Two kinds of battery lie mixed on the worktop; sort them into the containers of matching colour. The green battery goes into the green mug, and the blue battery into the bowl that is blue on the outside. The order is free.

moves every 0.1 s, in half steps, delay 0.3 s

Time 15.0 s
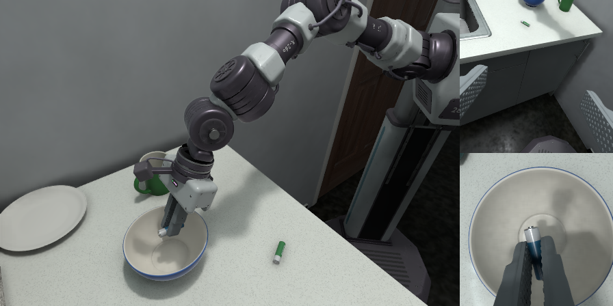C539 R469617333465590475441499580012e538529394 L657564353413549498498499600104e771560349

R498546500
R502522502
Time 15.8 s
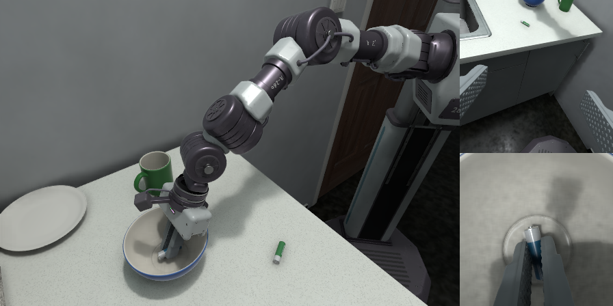C539 R467633332466591475440500580012e536541391 L657564353413549498498499600104e771560349

hold
hold
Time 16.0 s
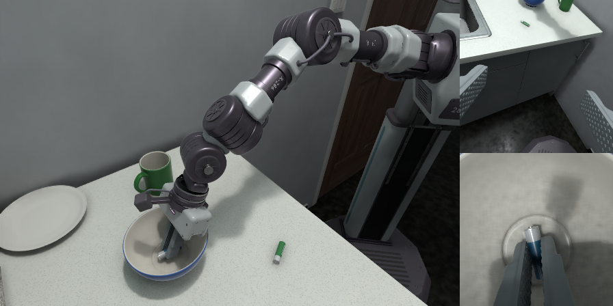C539 R467633332466591475440500580012e536541391 L657564353413549498498499600104e771560349

hold
hold
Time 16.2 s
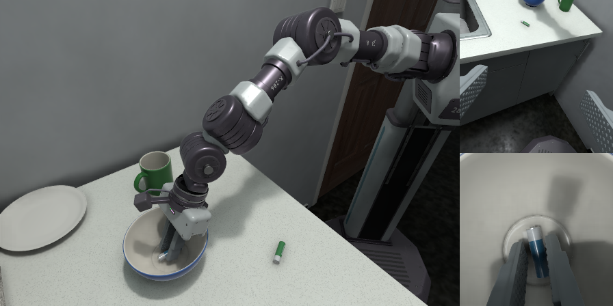C539 R467633332466591475440500580023e536541391 L657564353413549498498499600104e771560349

R504468501500496502505
R509438502502492502500
R529412504502486500500
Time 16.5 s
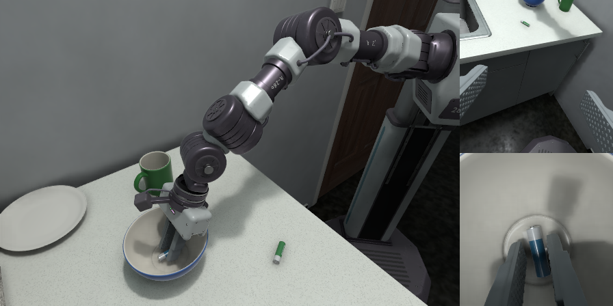C539 R467633332466591475440500580023e536541391 L657564353413549498498499600104e771560349

R555412510504480499500
R583430513504478499500
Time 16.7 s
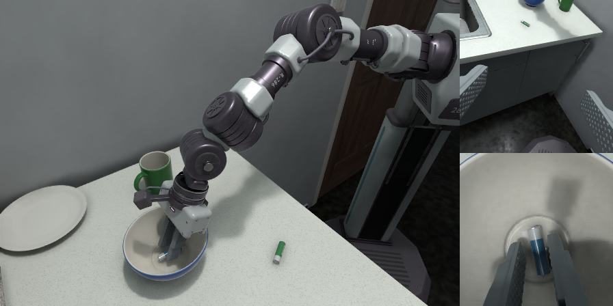C539 R467629332466590474439499579028e536540391 L656564353413549498498499600104e771560349

R601456515506476499500
R612482517506476499500
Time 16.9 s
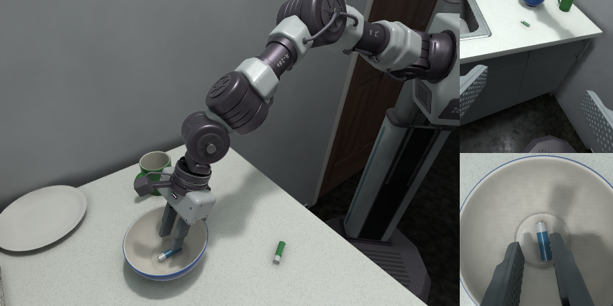C539 R470620332468591473435499576028e537533393 L657564353413549498498499600104e771560349

R616500516506476499500
R618512517506476499500
